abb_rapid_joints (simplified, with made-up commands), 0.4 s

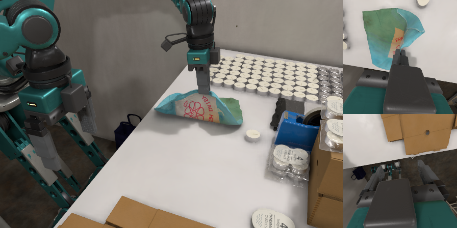R joints 89 60 -82 112 -92 94 -129, 433 -265 176, 9 0 -100, 0 -100 0, 94. L joints 90 26 -98 77 85 -77 56, 559 128 102, 14 0 -99, 6 -100 0, 3. Torso joints 102. Camera 747 -584 527, -30 76 -57, 93 37 1
T_ROB_R: MoveAbsJ [88.7,60.4,-82.1,111.8,-92.2,93.6,-128.9], v10, fine, tool0;
T_ROB_R: g_MoveTo 94.0;
T_ROB_L: MoveAbsJ [90.0,26.2,-98.0,77.4,85.1,-77.3,55.8], v10, fine, tool0;
T_ROB_L: g_MoveTo 2.8;
Set_torso [102.3];

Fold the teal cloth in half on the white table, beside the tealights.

T_ROB_L: MoveAbsJ [87.0,36.9,-98.1,81.2,82.7,-74.8,51.2], v300, fine, tool0;
T_ROB_L: g_MoveTo 4.1;
